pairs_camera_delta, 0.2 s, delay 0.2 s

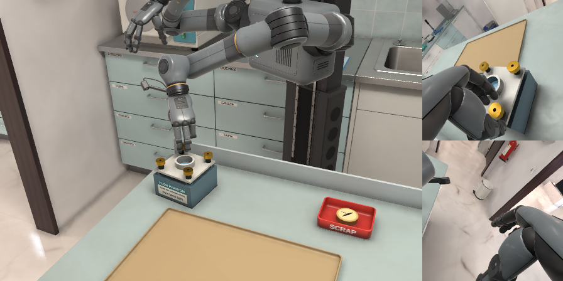R -203 -313 1363, 3 87 48, -78 32 -53, 96, tips 17 -13 122, 29 106 123, 6 107 125, -18 107 121. L -89 7 1208, 4 87 49, -29 -46 84, 37, tips 17 -21 123, 26 -73 125, 6 -74 124, -13 -41 67. Base. Camera 1570, -3 -87 -49

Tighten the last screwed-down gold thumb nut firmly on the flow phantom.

R: position x=+0 y=+0 z=+0 thumb thumb_x=+0 thumb_y=+0 thumb_z=+0 | L: position x=+0 y=+4 z=+2 rotation rx=+0.1 ry=+2.0 rz=+1.0 grip=-11 thumb thumb_x=+0 thumb_y=-10 thumb_z=-1 index index_x=-1 index_y=+7 index_z=+0 middle middle_x=+0 middle_y=+6 middle_z=+0 ring ring_x=+0 ring_y=+0 ring_z=-1 | base forward=+0 left=+0 turn_left=+0.0
